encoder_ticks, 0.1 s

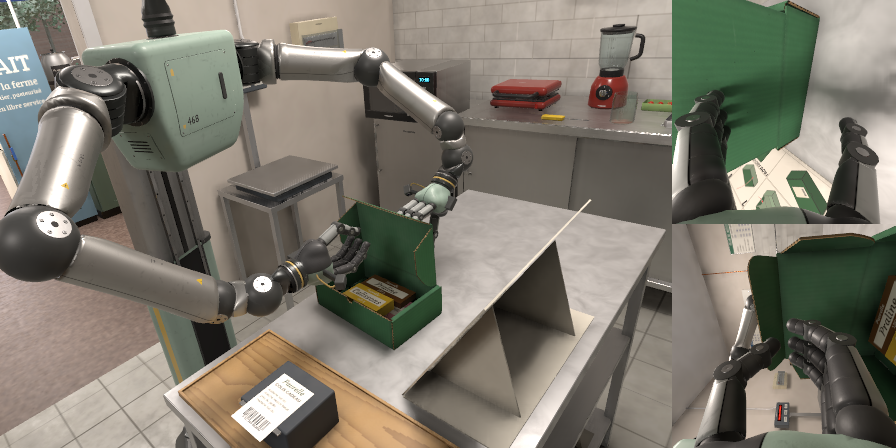R joints 59 56 -115 105 37 24 -120, 498 -63 1078, 39 92 5, 2 4 -100, 8, tips 0 -13 145, 23 12 147, 0 12 146, -23 12 147. L joints 84 29 -117 62 -46 54 21, 567 121 983, -30 -66 -68, 28 62 -73, 126, tips 0 76 144, 23 -74 147, 0 -74 147, -23 -74 147. Torso joints 885. Base. Camera 854 -800 1516, -42 79 -44, 90 42 -11
2719,2687,740,3244,2470,2327,680,8,0,-13,145,23,12,147,0,12,146,-23,12,147,3000,2383,717,2755,1527,2660,2281,126,0,76,144,23,-74,147,0,-74,147,-23,-74,147,885,0,0,2048

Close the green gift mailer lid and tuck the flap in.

2733,2755,701,3277,2464,2332,666,21,0,-20,145,23,18,147,0,18,146,-23,18,147,2998,2388,727,2767,1527,2648,2290,126,0,76,144,23,-74,146,0,-74,146,-23,-74,146,884,0,0,2048
